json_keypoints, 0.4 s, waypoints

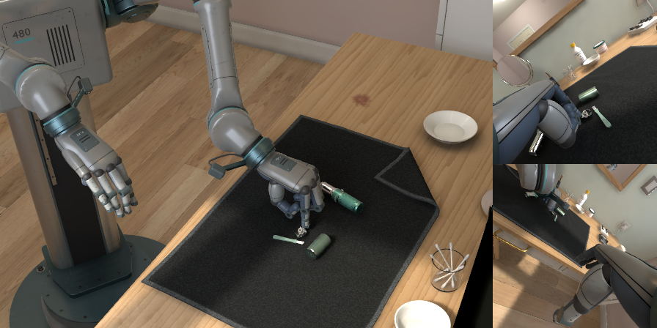R 500 0 100, 0 0 -100, 89 45 0, 93, tips 15 -10 122, 21 103 119, 4 105 123, -13 105 119, -28 101 98. L 662 305 21, 32 12 -94, -76 -57 -32, 0, tips 22 -45 80, 18 -50 119, 6 -37 87, -9 -31 78, -20 -32 71. Camera 1524 -170 961, -71 30 -63, 43 90 -5
{"right": {"points": [499.5, -0.1, 220.4, 449.0, -25.4, 100.3, 550.2, 25.1, 100.4], "thumb": [14.8, -9.7, 122.0], "index": [21.3, 103.4, 119.1], "middle": [3.9, 105.1, 122.9], "ring": [-12.6, 105.4, 119.5], "little": [-28.4, 101.5, 98.4]}, "left": {"points": [623.6, 291.1, 133.9, 654.1, 299.4, 17.7, 669.2, 310.8, 24.2], "thumb": [21.8, -45.1, 80.1], "index": [17.7, -49.7, 119.3], "middle": [6.3, -36.5, 87.3], "ring": [-8.9, -31.4, 78.2], "little": [-19.7, -32.0, 70.8]}}

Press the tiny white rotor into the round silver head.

{"right": {"points": [499.2, -0.1, 220.5, 448.8, -25.4, 100.4, 550.0, 25.2, 100.5]}, "left": {"points": [624.7, 289.3, 133.5, 655.2, 297.5, 17.3, 670.3, 308.9, 23.8], "thumb": [21.1, -45.3, 80.3], "index": [17.8, -49.2, 119.4], "middle": [6.0, -36.6, 87.7], "ring": [-8.9, -31.4, 78.0], "little": [-19.8, -32.2, 70.9]}}
